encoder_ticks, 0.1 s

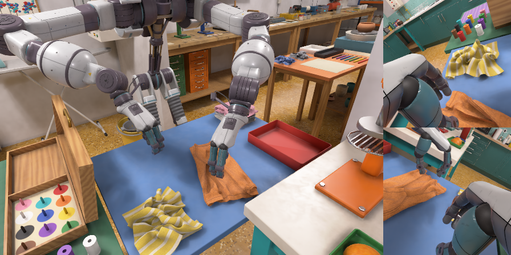R joints 102 79 -101 117 52 -38 55, 648 -374 114, 3 15 -99, 100 5 4, 40, tips 21 27 153, 30 88 154, 6 88 154. L joints 103 5 -101 59 95 -31 -6, 857 -244 92, 3 -13 -99, -54 83 -12, 44, tips 22 -26 153, 30 -89 155, 6 -92 154. Torso joints 486. Base. Camera 1302 -621 585, -73 46 -51, 55 83 -5
3212,2947,901,3375,2638,1610,2678,40,21,27,153,30,88,154,6,88,154,3223,2106,897,2716,3134,1690,1977,44,22,-26,153,30,-89,155,6,-92,154,486,0,0,2048

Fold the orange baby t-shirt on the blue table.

3208,2955,904,3387,2625,1607,2701,40,21,27,153,30,88,154,6,89,154,3260,2073,820,2714,3063,1717,2179,39,22,-31,152,30,-86,154,6,-89,154,485,0,0,2048
